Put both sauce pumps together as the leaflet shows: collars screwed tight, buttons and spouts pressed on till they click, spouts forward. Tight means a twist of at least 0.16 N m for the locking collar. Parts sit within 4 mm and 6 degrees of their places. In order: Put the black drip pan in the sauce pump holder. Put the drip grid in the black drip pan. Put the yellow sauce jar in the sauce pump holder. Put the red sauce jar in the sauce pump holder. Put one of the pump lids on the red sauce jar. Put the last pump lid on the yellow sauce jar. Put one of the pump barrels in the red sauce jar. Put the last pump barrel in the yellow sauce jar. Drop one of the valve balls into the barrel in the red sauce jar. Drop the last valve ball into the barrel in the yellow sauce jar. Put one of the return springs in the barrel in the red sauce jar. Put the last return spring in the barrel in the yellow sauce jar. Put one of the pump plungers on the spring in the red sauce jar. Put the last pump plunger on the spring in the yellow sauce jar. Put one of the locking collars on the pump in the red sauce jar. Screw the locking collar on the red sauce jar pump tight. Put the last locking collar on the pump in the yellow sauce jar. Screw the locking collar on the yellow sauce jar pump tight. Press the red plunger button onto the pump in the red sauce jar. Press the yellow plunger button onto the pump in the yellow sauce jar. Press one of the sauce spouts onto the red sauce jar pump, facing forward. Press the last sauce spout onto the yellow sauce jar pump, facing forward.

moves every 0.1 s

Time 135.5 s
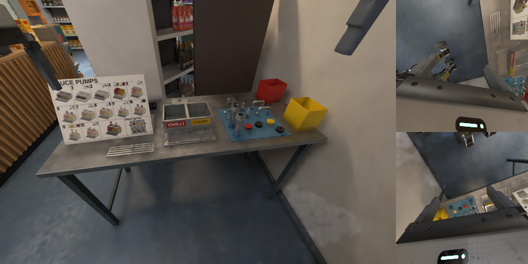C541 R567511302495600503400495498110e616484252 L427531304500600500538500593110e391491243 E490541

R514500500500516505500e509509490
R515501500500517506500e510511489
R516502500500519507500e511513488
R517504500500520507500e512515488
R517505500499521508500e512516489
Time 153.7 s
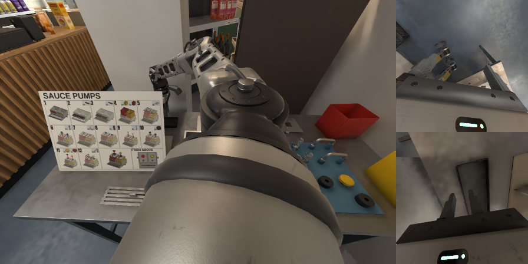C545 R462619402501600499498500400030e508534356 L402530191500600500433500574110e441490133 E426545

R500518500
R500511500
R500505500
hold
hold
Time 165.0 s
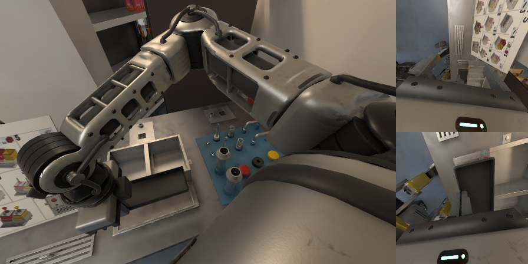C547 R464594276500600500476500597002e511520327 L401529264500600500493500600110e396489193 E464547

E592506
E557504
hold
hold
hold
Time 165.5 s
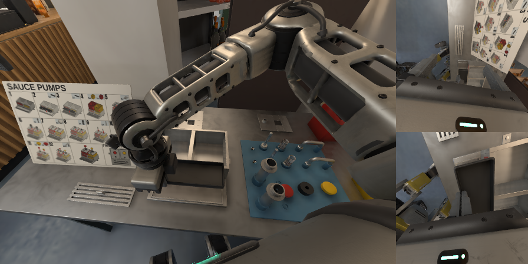C549 R482593287500600500509500600002e543519320 L418528296500600500526500597110e390488231 E483549

hold
hold
hold
R494503495
R486506489
R475511482
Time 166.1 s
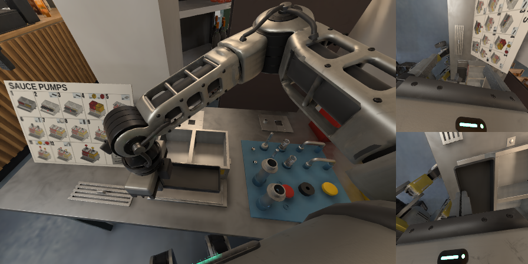C549 R478595283500600500509500600002e539520320 L418528296500600500526500596110e390488231 E483549

R467514476
R470513478
R479510485
R494507496
R509506506
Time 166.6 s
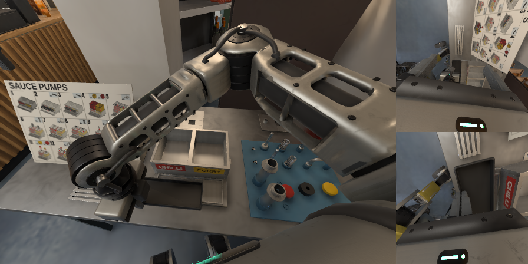C549 R468601276500600500509500600002e524525315 L418528296500600500526500596110e391488231 E483549

R523510516
R533514523
R532513522
R525511517
R513512509
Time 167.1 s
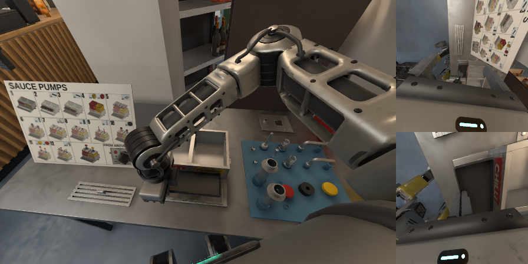C549 R482608286500600500509500600002e540527320 L418528296500600500526500596110e390488231 E483549

R504512503
R501507500
hold
R500500500
hold
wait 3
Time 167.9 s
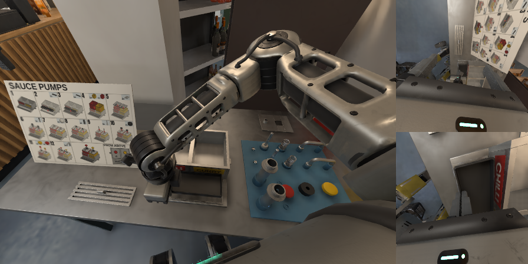C549 R482611286500600500509500600002e540529320 L418528296500600500526500596110e390488231 E483549

R501506499
R501513499
R501516499
R501514500
R501509499
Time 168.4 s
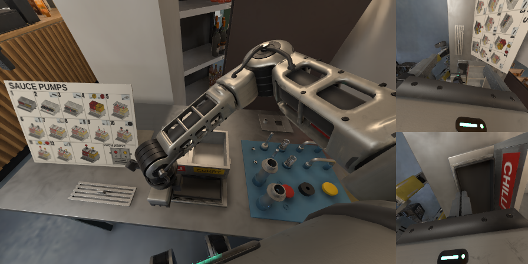C549 R483617286500600500509500600002e540533320 L418528296500600500526500596110e390488231 E483549

R500506500
R500506500
R500507500e497502499
Re496500499
hold
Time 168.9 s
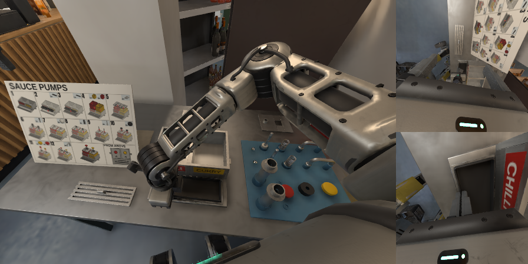C549 R483619286499600500509500600002e539534320 L418528296500600500526500596110e390488231 E483549

hold
hold
R501497500
R501489500
R499480500
R499476501
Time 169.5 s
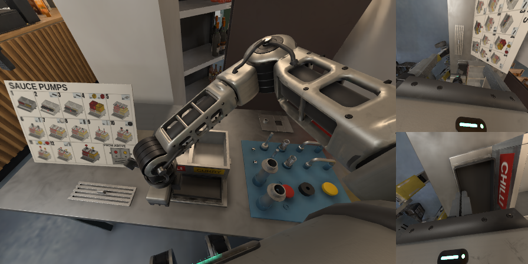C549 R483613286500600500509500600002e540531320 L418528296500600500526500596110e390488231 E483549

R499484501
R499495501
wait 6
R500500500
hold
hold
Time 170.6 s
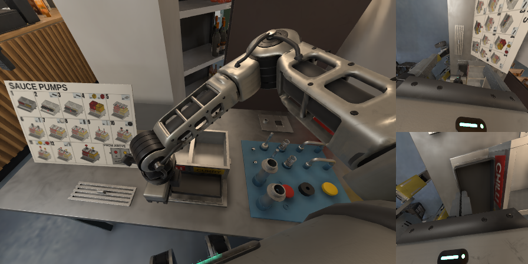C549 R482611286500600500509500600002e540528320 L418528296500600500526500596110e390488231 E483549

R501507500
R502514499500500499500
R502517499
R501515500
R500510500
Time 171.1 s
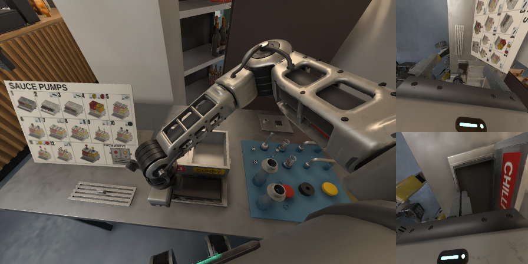C549 R483617286501600500509500600002e539533320 L418528296500600500526500596110e390488231 E483549

R500506500
R500506500
R501507500
R501507500
R501506500499500498500
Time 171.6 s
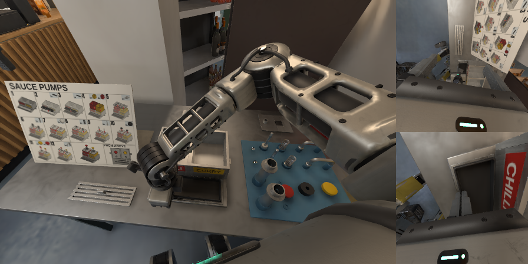C549 R483619286500600500509500600002e539534320 L418528296500600500526500596110e390488231 E483549

hold
hold
R501501500
R501496500
R501495500
hold
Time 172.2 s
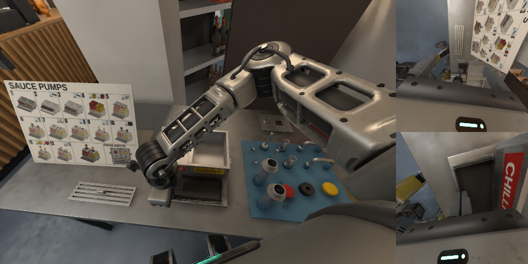C549 R483618286501600499509501600002e539533320 L418528296500600500526500596110e390488231 E483549

hold
hold
R501500500500500499500
R501501500
R501502500500500499500
R501503500
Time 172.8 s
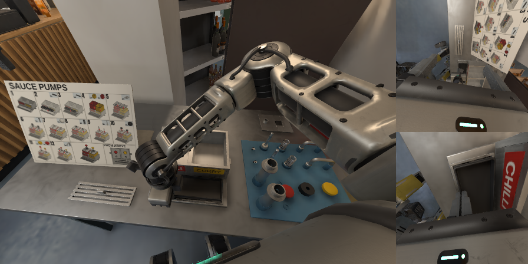C549 R483619286502600499509501600002e539533320 L418528296500600500526500596110e390488231 E483549

R500506500
R500507499
R500505499
R500502500
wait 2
R499501500
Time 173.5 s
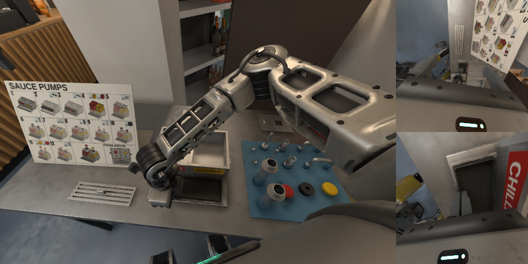C549 R483620286503600499509500600002e538535320 L418528296500600500526500596110e390488231 E483549

R497500500
R497501500
R499503500
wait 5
R497501501
R496499501
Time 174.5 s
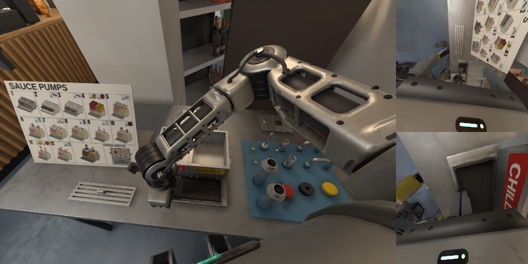C549 R483620286503600499509500600002e538535319 L418528296500600500526500596110e390488231 E483549

R496501501
R496503501
hold
hold
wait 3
R494501501
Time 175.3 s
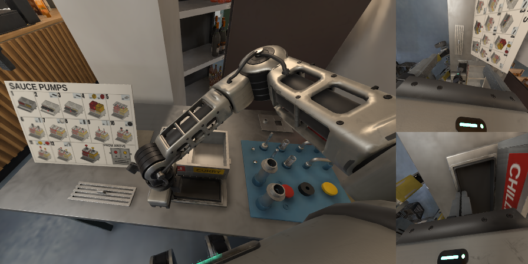C549 R483620286503600499509500600002e538535320 L418528296500600500526500596110e390488231 E483549

R493499501
R493501501
R493503501
hold
R493503501
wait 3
R491501501
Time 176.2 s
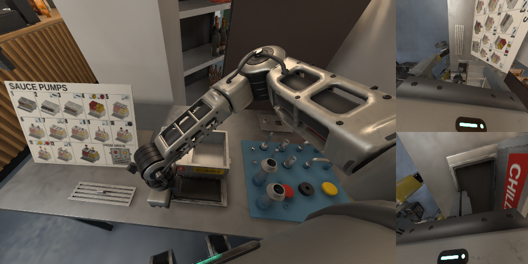C549 R483620286504600499509500600002e537535319 L418528296500600500526500596110e390488231 E483549

R490499501
R490501501
R490503501
R490504501
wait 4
R488501502
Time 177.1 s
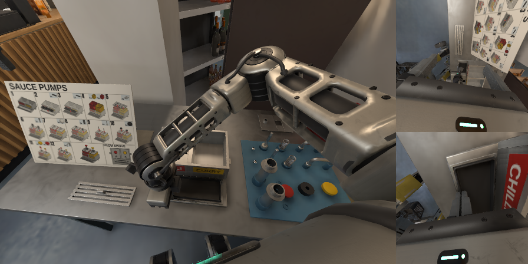C549 R482620286505600499509500600002e536535319 L418528296500600500526500596110e390488231 E483549

R487499502
R487501502
R487503502
R487504502
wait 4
R491503501
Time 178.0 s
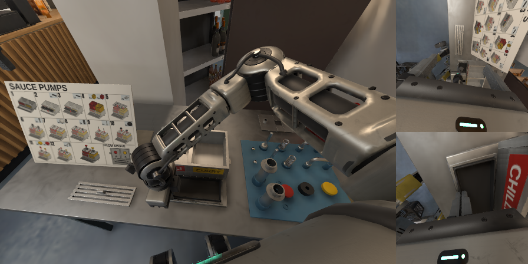C549 R482620286506600499509500600002e536535319 L418528296500600500526500596110e390488231 E483549

R494502501
R498502501e503498501
R501501500
R501501500
hold
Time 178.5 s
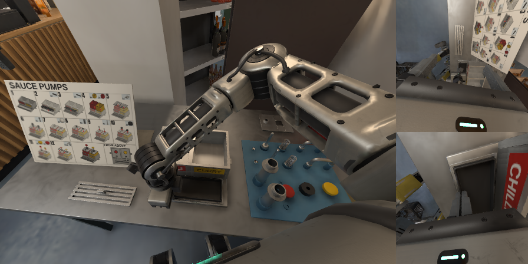C549 R483620286504600499509501600002e538534319 L418528296500600500526500596110e391488231 E483549

hold
hold
hold
R500501500500500502520 L500500500500500500460
L500500500500500500460
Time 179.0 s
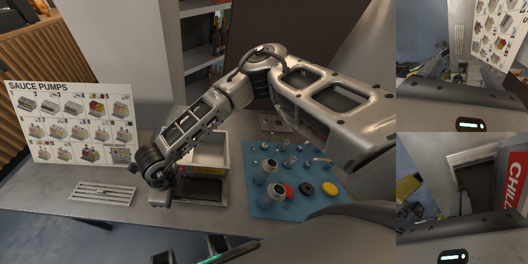C549 R483620286504600499509500600002e538534319 L418528296500600500526500596077e390488231 E483549

L500500500500500500460
L500500500500500500460
hold
hold
hold
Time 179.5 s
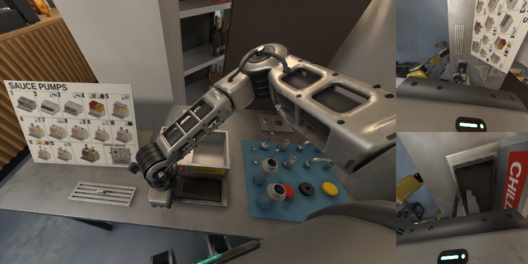C549 R483620286503600499509501600022e538534319 L418528296500600500526500596030e390488231 E483549

hold
R500495500 L501505500
R500486501 L503512499500499500500
R503473503 L506524497500498500500
R508458505 L510537496500497500500
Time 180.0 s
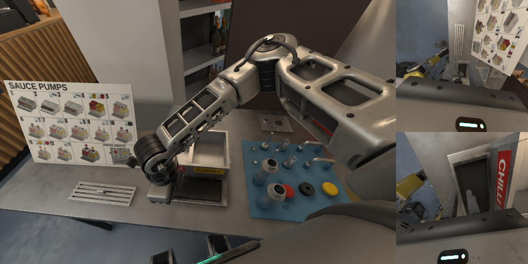C549 R485612287502600499509501600022e540530320 L421536295500600500524500597030e389490231 E483549

R518455511 L513547495500497500500e494511501
R530463520 L514552494500497500500e495511503
R541472527 L515553494500496500500e495513507
R548480531 L515554494500496500500e496513510
R551485533 L514554494500496499500e496515512
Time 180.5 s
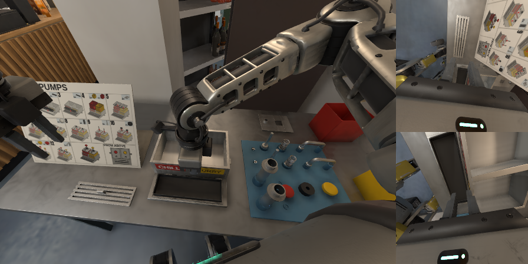C549 R505594300502600499509500600022e566517321 L428565292500600500517501598030e386497234 E483549

R551486533 L514553494500496499500e495522515
R551485533500500500500 L515553494501496500500
R551485533 L515553494501496500500e500524520
R551486533 L513550495500497500500e500528520
R551486534500500500500 L509544497500498500500e501523517
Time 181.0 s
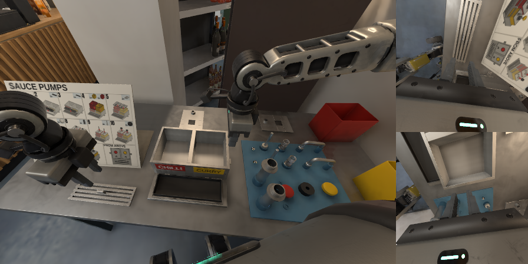C549 R533586319501600499509500600022e599516308 L436594289500600499511501599030e385510245 E483549

R551486535 L505534498
R551485534 L502522499
R551485534 L500512500e498511501
R551485534 L499505500
R550486533501500500500e513502483
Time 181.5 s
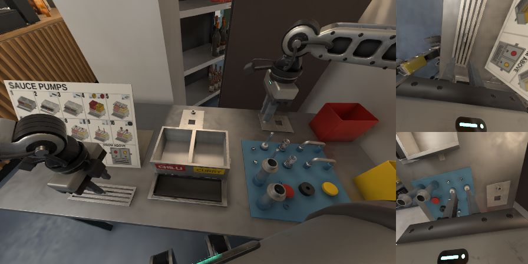C549 R558578336500600499509501600022e616519293 L437603288500600500510500599030e386516248 E483549

R547486532
R540488527
R529492520
R517495512
R507498506
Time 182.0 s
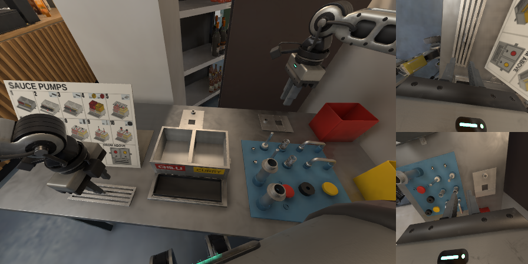C549 R577573348500600500509500600022e619520289 L437602288500600500510500599030e386516248 E483549

hold
hold
hold
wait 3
L494506501
L486513502e493512491
